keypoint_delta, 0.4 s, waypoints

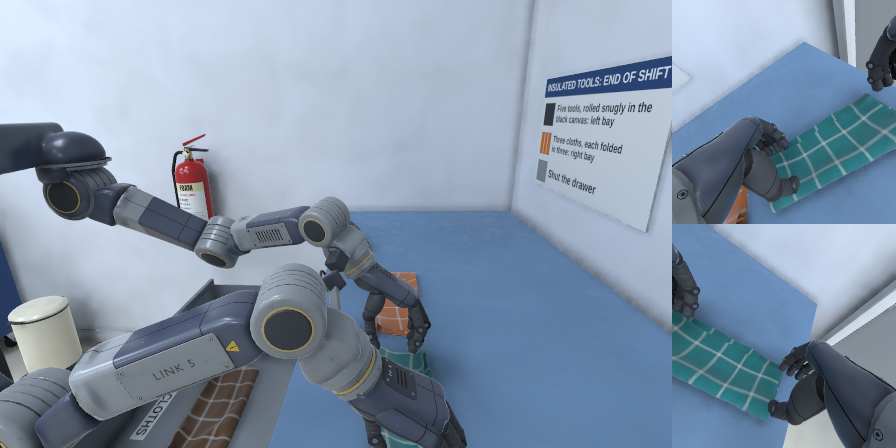R 69 374 321, 1 99 12, 100 0 -9, 46, tips 15 16 125, 21 77 125, 4 77 126, -13 78 121, -27 80 110. L 84 374 513, -1 99 -12, -100 0 9, 46, tips 15 -16 124, 21 -77 125, 4 -77 125, -13 -78 121, -27 -79 109. Base. Camera 1282, -1 30 95, 100 4 0

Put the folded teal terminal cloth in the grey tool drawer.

R514510507509501500500499502t500501500i500499500m500499500r500499500l500499500 L513509508509501499500499500t500500500i500500500m500501500r500501500l500501500 B500500500
